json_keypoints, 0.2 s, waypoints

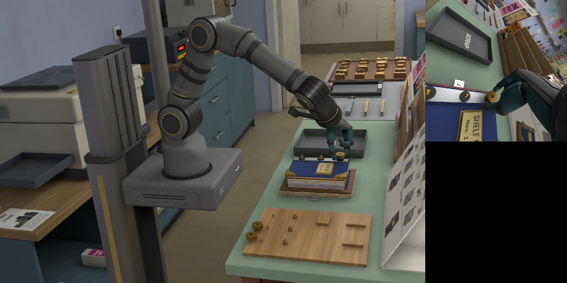R 498 -6 73, 0 0 -100, 58 82 0, 17, tips 13 19 104, 13 61 105, 6 36 61. Base. Camera 635 -1274 588, -34 88 -34, 94 32 -10
{"arm": {"points": [498.3, -5.6, 192.7, 487.2, -21.3, 72.8, 508.8, 9.1, 72.6], "thumb": [12.9, 18.6, 104.4], "index": [12.5, 60.7, 105.0], "middle": [5.7, 36.3, 61.2]}, "base": [0.0, 0.0, 0.000]}

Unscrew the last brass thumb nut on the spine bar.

{"arm": {"points": [497.5, -6.7, 193.5, 479.4, -13.1, 73.6, 514.7, -0.8, 73.4], "thumb": [12.8, 18.5, 104.5], "index": [12.5, 60.2, 105.1], "middle": [5.7, 36.9, 61.1]}, "base": [0.0, 0.1, 0.000]}
